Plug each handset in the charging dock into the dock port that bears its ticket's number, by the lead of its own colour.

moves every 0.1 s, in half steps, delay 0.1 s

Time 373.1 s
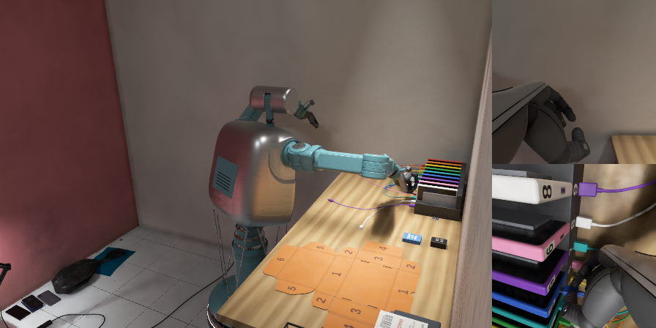C520 R685681670590508542491600502002t517535607i518557609m506545563e612631593 L590640769561579491486500401006t518468607i518438608m506457574e514611805

R510502494
R510506494494502490500
R510508494488502480500
R510506494
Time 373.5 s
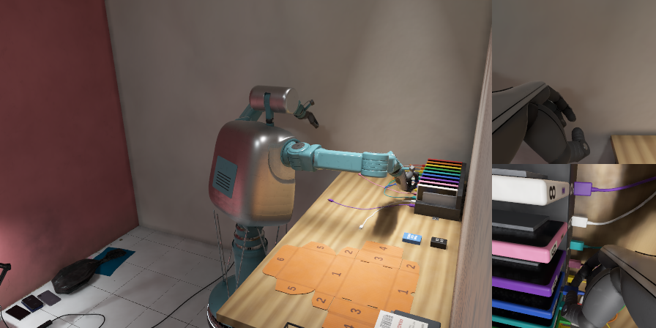C520 R685681670590511542485599505002t517535607i518557609m506545563e611630593 L590640769561579491486500401006t518468607i518438608m506457574e514611805

R510502494501500503500
hold
hold
hold
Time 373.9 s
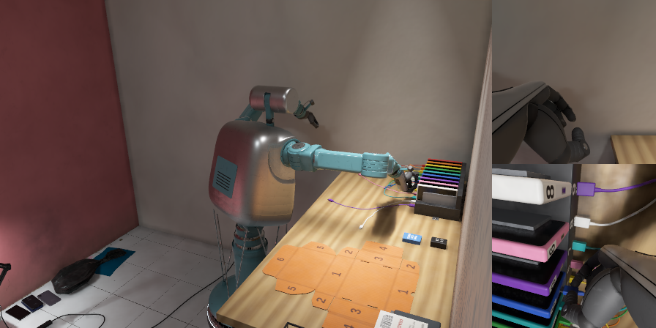C520 R685681670590509542488599503002t517535607i518557609m506545563e612631593 L590640769561579491486500401006t518468607i518438608m506457574e514611805

R510502494501502503500
R508504493503502504500
R511504492497502496500t507527481i507475479
R511506492494500490500
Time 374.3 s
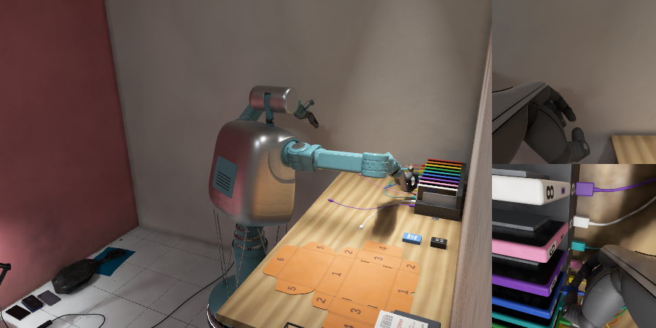C520 R685681670590509542489599503002t517535607i518557609m506545563e612631593 L590640769561579491486500401006t518468607i518438608m506457574e514611805

R511506492496500491500
R511504492498502499500
R511502492506502514500
R511500492515502526500
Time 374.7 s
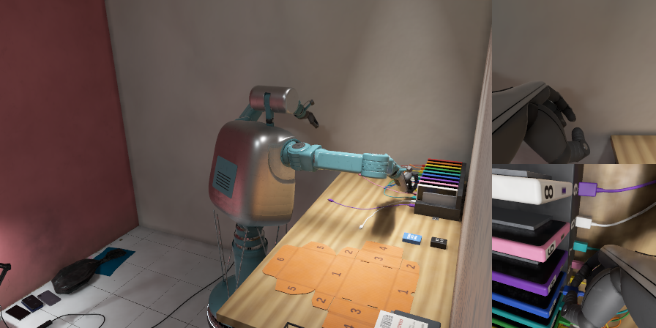C520 R685681670590509542488599503002t517535607i518557609m506545563e612631593 L590640769561579491486500401006t518468607i518438608m506457574e514611805

R511500492514502521500
R511504492502502508500
R512508490491502491500
R512510490488500480500
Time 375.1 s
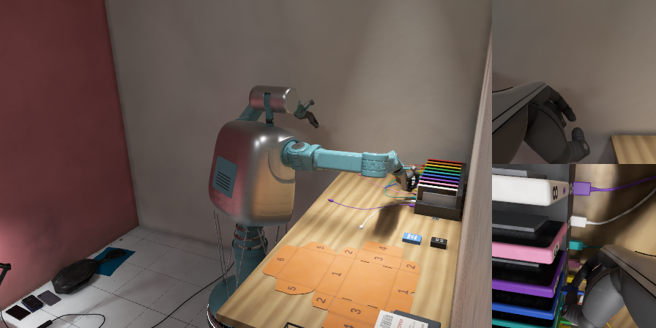C520 R686681670590513542483598506002t517535607i518557609m506545563e611630592 L590640769561579491486500401006t518468607i518438608m506457574e514611805

hold
R512504490501502503500
hold
hold
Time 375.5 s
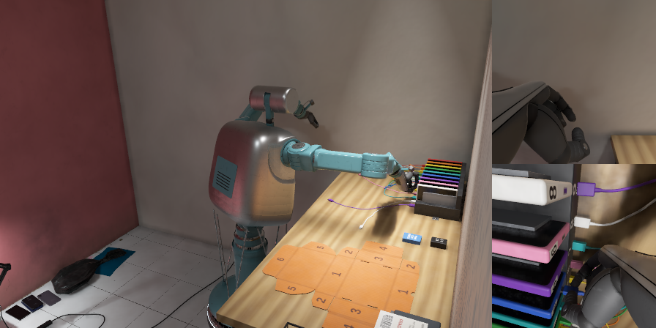C520 R686681670590511542486599505002t517535607i518557609m506545563e611631592 L590640769561579491486500401006t518468607i518438608m506457574e514611805

hold
R506504497494502490500e505496507
R502504501490502481500t506521487i505480485
R501502503492500485500t502508497i502492496
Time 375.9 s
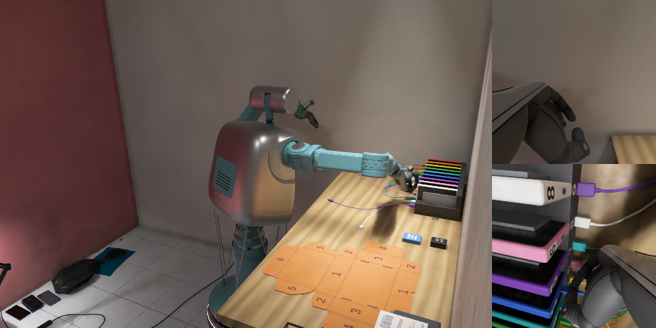C520 R686681670591506541493600501002t518534607i518557609m506545563e612631593 L590640769561579491486500401006t518468607i518438608m506457574e514611805

R500502500t499500500i500501500
Rt499499500i500502500
Rt499498500i499503500
Rt499497500i499502500
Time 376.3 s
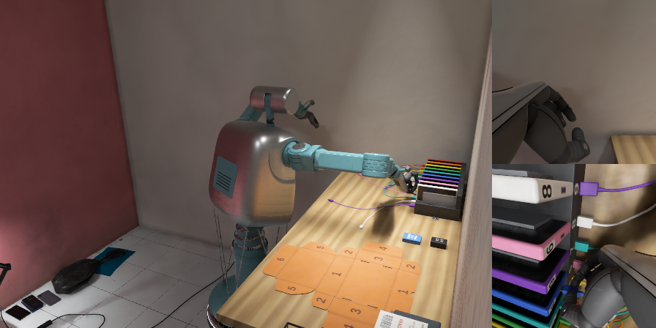C520 R686681670591504541495600500003t517533607i518559609m506545563e612631593 L590640769561579491486500401006t518468607i518438608m506457574e514611805

Rt499496500i499503500
hold
Rt501500499i500502499m500499505
Rm500498507
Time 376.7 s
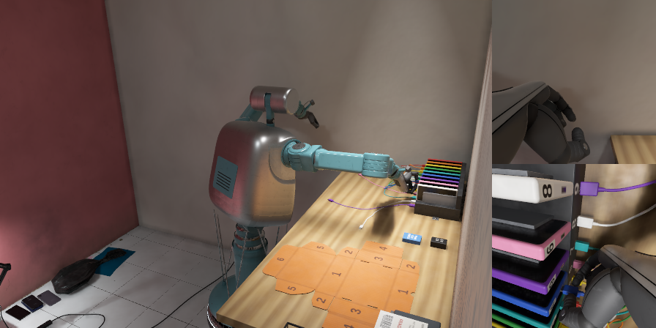C520 R686681670591504541495600500009t516530607i518562609m506545563e612631594 L590640769561579491486500401006t518468607i518438608m506457574e514611805

R499500502m500498507
R496498507500504496500t500501500m500500506
R493496514500506491500m500500505
R487498516m500500502
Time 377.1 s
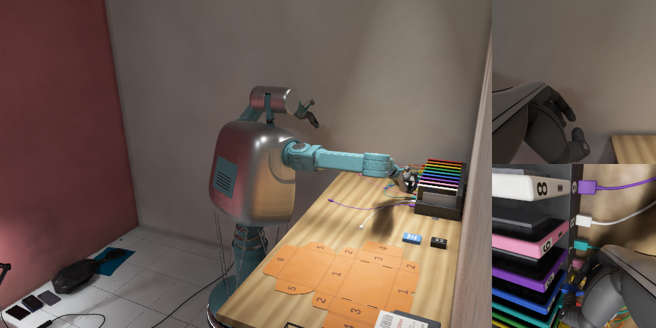C520 R685681671592502540497600500007t517531606i518563608m506543571e613631594 L590640769561579491486500401006t518468607i518438608m506457574e514611805

R486500513m500500502
R490500506
hold
hold
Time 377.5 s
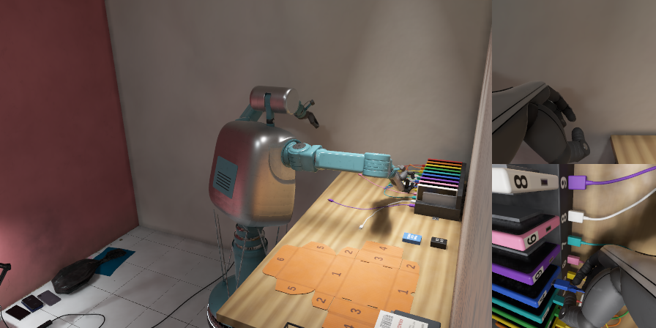C520 R683681673592501539499600500006t517531607i518563608m506543574e614632595 L590640769561579491486500401006t518468607i518438608m506457574e514611805

Rt500503500i500497500
Rt500505500i500495500
hold
Ri501495500
Ri501495500
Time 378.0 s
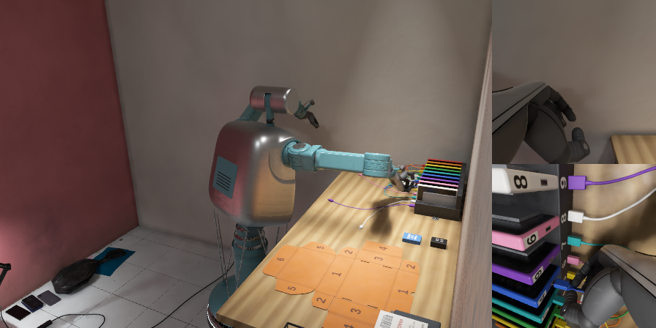C520 R683681673592501539499600500000t517536607i518558608m506543574e614632595 L590640769561579491486500401006t518468607i518438608m506457574e514611805

Ri501495500
Rt500501500i500494500
Rt500503500i500495499
R501500498i501495499
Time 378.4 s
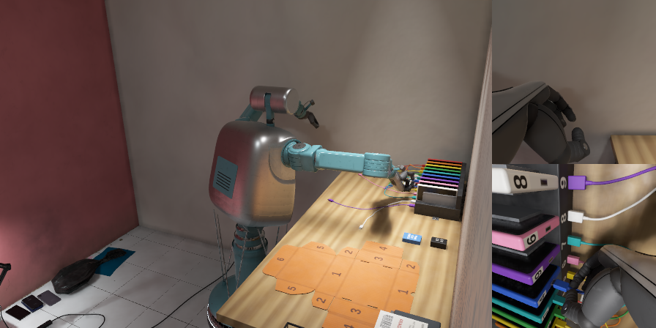C520 R683681673592501539499600500000t517537607i519553609m506543574e614632595 L590640769561579491486500401006t518468607i518438608m506457574e514611805

R504500497503500504500t500505500i501495498
R506500497505500507500
R508500493506502510500t500501499i500499499
R512500490507502513500t502511493i502489492m500500499
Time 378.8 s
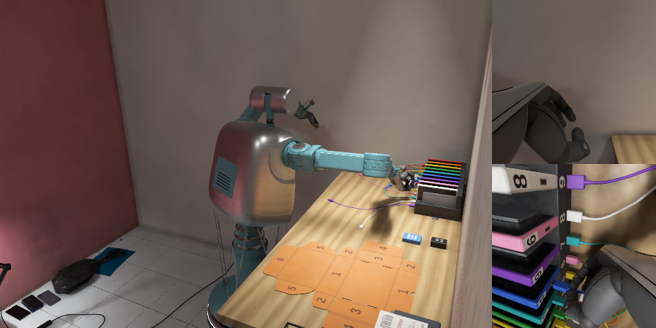C520 R683681673592504539495600503000t517539607i519552609m506543574e613631595 L590640769561579491486500401006t518468607i518438608m506457574e514611805

R515500490506500510500t504520485i505481484m500500497
R516500488505502507500t505526479i506476478
R516500486t505525481i506478481m500500497
R519502485t505524482m500500497
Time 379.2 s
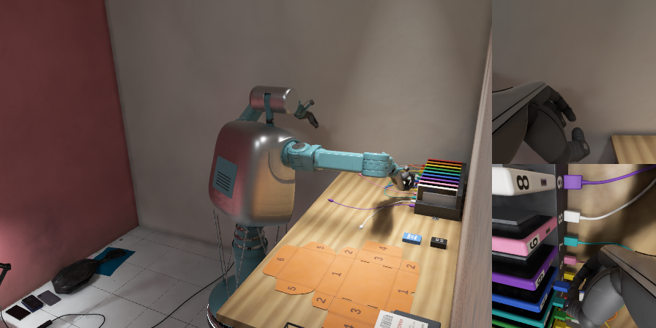C520 R683681673591508540489599507000t517541605i520550606m507544571e613631594 L590640769561579491486500401006t518468607i518438608m506457574e514611805

Rm500500497
Rm500500497
R518502487m500500497
Rm500500497
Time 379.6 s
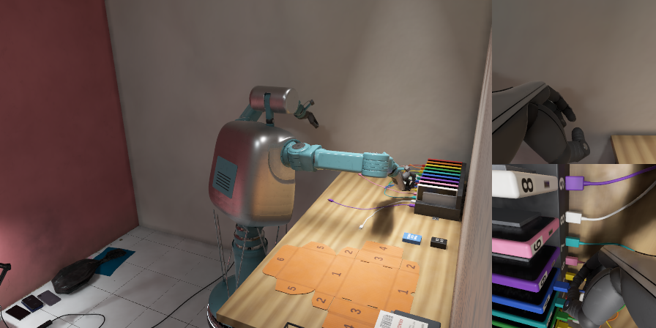C520 R684681672592508539489599507000t517541605i520550606m507544568e612631594 L590640769561579491486500401006t518468607i518438608m506457574e514611805

Rm500500497
R511500492496500495500m500500497
R504500497490500485500
R499500502488502480500t504523483i505479483
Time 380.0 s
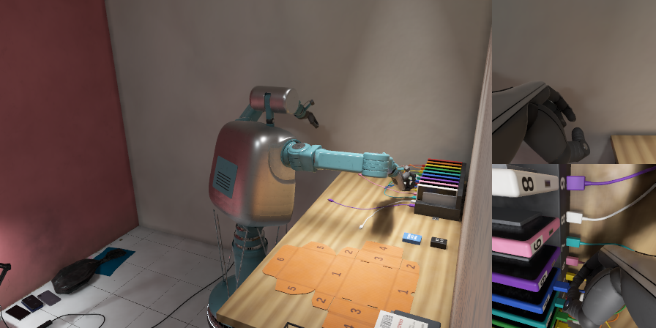C520 R684681672592506539491600505000t517541605i520550606m507544564e613631594 L590640769561579491486500401006t518468607i518438608m506457574e514611805

R498498504492500485500t503514490i503488490m500500502
Rt501501498i500502498m500500504
Rt501494501i499509501m499500509
Rt501493501i499510501
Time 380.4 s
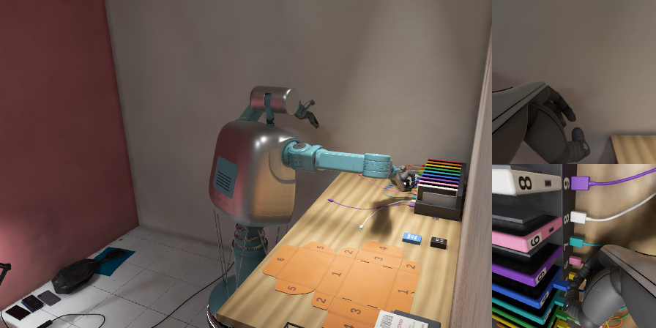C520 R684681672592500539500600500000t517540605i519552606m507544566e613632595 L590640769561579491486500401006t518468607i518438608m506457574e514611805

Rt500492502i498509502
Rt500496501i499505501m500500502
Rt500499500i500501500m500500502
R493500496t500496500i500504500
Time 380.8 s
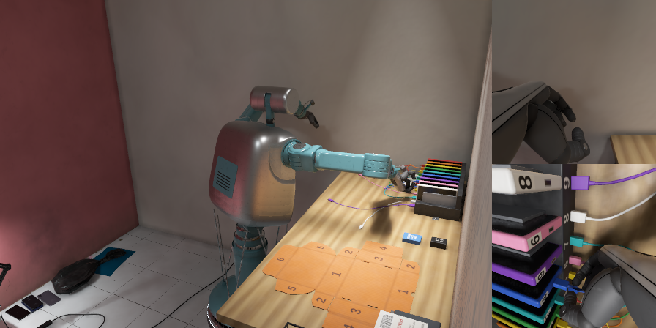C520 R684681673592500539500600500004t518533607i518562608m506544573e613632595 L590640769561579491486500401006t518468607i518438608m506457574e514611805

R476498490t500495500
R457494482i499504500e479500471
R442484474e470498462
R435474468497496501500
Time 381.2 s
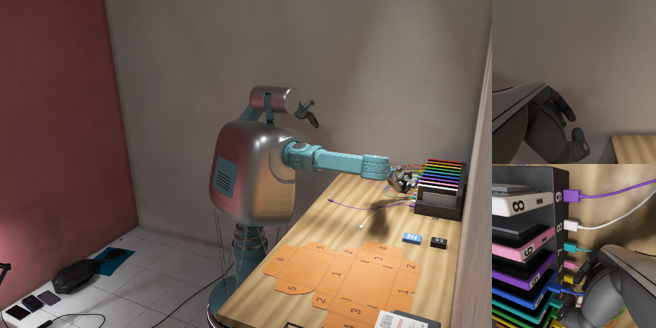C520 R677680670592500539500600500010t518529607i518565608m506544574e611632592 L590640769561579491486500401006t518468607i518438608m506457574e514611805

R436464466491484504500
R446456469485470508500
R458458473477456508500
R467464480474446507500
